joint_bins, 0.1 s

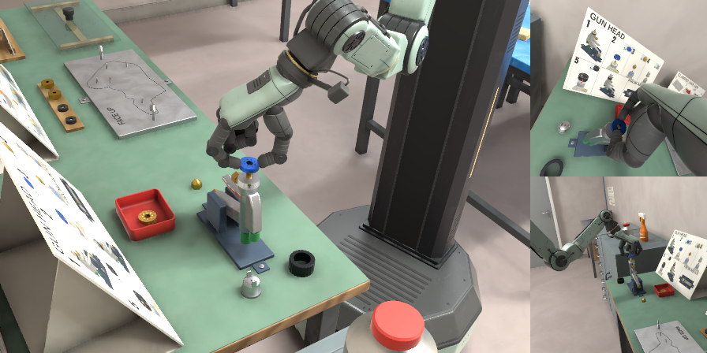R joints -8 25 96 -28 -97 43, 691 6 181, -1 1 -100, 71 -70 -2, 13, tips 23 34 129, 24 78 131, 8 54 76, -13 51 68. Torso joints 684. Base. Camera 1302 503 747, -64 -48 -60, -63 77 5

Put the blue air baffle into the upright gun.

130 130 125 132 125 127 0 128 128 128 128 128 128 128 128 128 128 128 128 128 128 128 128
